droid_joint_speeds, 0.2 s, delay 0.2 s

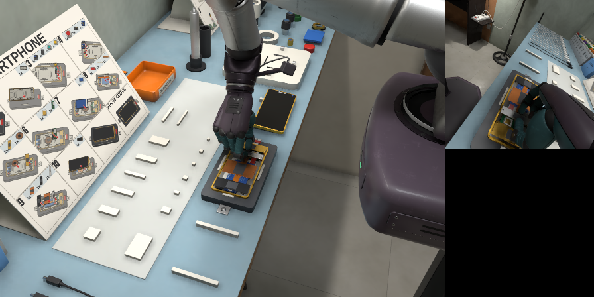R joints 3 79 -41 92 -108 -80 13, 379 -133 23, -19 1 -98, 3 100 1, 3, tips 17 34 106, 18 59 108, 7 45 64, -10 42 58, -22 41 52. Torso joints 855. Camera 189 556 674, 25 -71 -66, -94 -34 1

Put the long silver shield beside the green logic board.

[0.01, 0.00, 0.00, 0.00, 0.01, -0.01, 0.02, 1.00, 0.000, 0.000, 0.000, 0.000, 0.000, 0.000, 0.000, 0.000, 0.000, 0.000, 0.000, 0.000, 0.000, 0.000, 0.000, 0.000]
